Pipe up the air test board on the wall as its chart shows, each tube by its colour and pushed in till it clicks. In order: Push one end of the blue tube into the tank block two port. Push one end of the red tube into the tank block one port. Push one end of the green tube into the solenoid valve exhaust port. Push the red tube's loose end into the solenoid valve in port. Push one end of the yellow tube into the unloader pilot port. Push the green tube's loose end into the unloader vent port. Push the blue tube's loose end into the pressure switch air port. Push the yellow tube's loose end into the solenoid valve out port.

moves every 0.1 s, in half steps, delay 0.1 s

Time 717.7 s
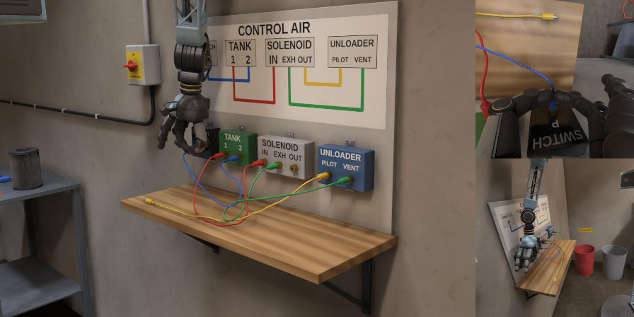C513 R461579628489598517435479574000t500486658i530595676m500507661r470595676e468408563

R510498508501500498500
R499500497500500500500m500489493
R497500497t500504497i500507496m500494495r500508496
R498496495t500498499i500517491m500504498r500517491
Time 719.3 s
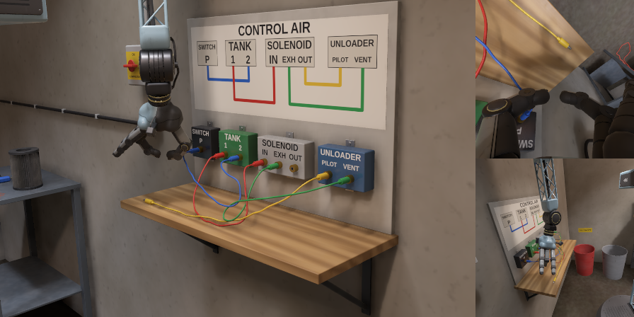C513 R445580613494592539402488514017t500479658i530625657m500519660r470624658e444399580

R474538468499446487500
R476538469498446488500
R483536472498446493500
R490536470497448497500
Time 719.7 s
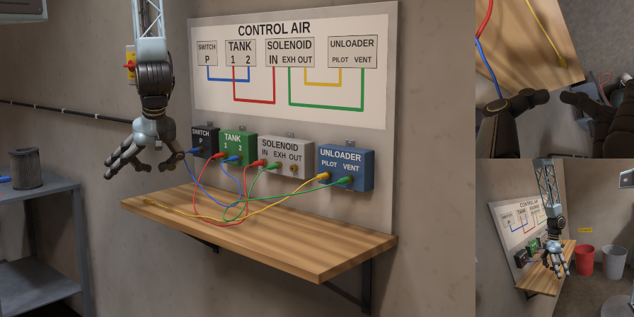C513 R440587607489593536402497479017t500479658i530625657m500519660r470624658e438407588

R495534474497450501500
R496532477499456504500
R500526485499464504500
R501520487499474504500
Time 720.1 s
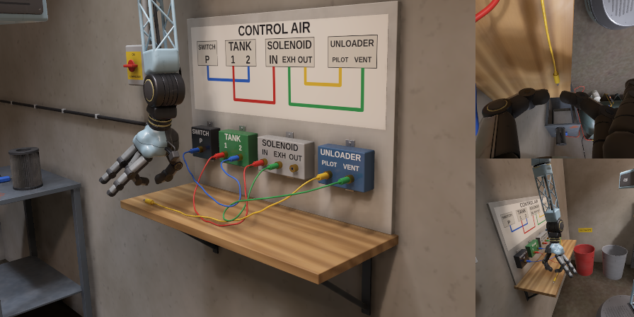C513 R438594602477593529416497445017t500479658i530625657m500519660r470624658e442414587

R502510494499486502500
hold
hold
hold
R501516496500498500500
